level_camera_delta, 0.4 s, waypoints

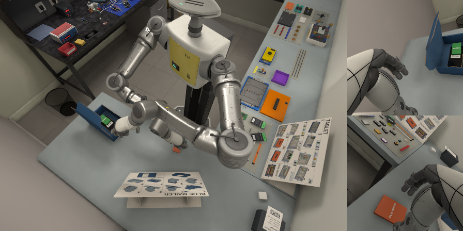R 24 1029 366, 1 100 0, 94 -1 -35, 66, tips 12 10 134, 26 91 135, 7 92 135, -11 43 71. L -220 761 333, 0 100 0, 99 0 14, 71, tips 12 -8 134, 26 -95 135, 7 -95 135, -11 -43 72. Base. Camera 1092, 0 87 49, 100 0 0

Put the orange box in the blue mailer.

R505547501500497500499t500500500i500500500m500500500r500500500 L499500501500500500501t500499500i500500500m500500500r500500500 B500500500
